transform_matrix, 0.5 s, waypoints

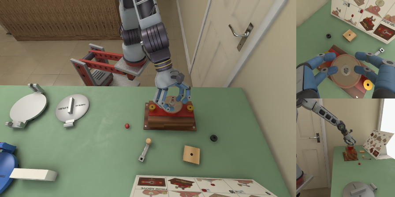R 757 -405 141, 50 -32 -81, -51 -86 3, 42, tips 18 -29 131, 18 29 131, -18 28 130, -18 -27 130. Camera 808 -699 593, -29 50 -81, 89 45 -4
matrix: 0.704 -0.509 0.495 0.757 -0.398 -0.860 -0.319 -0.405 0.588 0.027 -0.808 0.141; gripper: 0.042; thumb: 0.018 -0.029 0.131; index: 0.018 0.029 0.131; middle: -0.018 0.028 0.130; ring: -0.018 -0.027 0.130

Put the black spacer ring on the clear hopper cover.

matrix: 0.701 -0.509 0.499 0.757 -0.396 -0.860 -0.320 -0.405 0.592 0.027 -0.805 0.186; gripper: 0.043; index: 0.018 0.030 0.131; middle: -0.018 0.030 0.131; ring: -0.018 -0.029 0.131
